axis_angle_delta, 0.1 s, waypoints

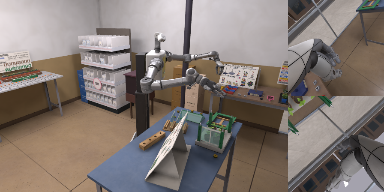R 566 -763 393, 42 -90 -10, 81 43 -39, 104, tips 9 -10 133, 26 112 135, 6 113 135, -11 43 72. L 737 405 219, -6 -5 -100, -64 77 0, 18, tips 16 -34 134, 26 -68 135, 7 -68 135, -11 -44 71. Base. Camera 370 -2012 851, -21 90 -37, 98 22 -2

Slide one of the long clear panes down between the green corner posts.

right position: -6.7 2.6 -10.0; rotation: 0.93 -0.01 -0.38 38.5; thumb: 0.0 0.0 0.0; index: -0.1 0.0 0.0; middle: 0.0 0.0 0.0; ring: 0.0 -0.1 0.1
left position: 0.0 0.0 0.0; rotation: -0.35 -0.93 0.07 0.8; gripper: 1.8; thumb: 0.0 0.0 0.0; index: 0.0 0.1 0.0; middle: 0.0 0.0 0.0; ring: 0.0 0.0 0.0
base: 0.0 0.0 0.1
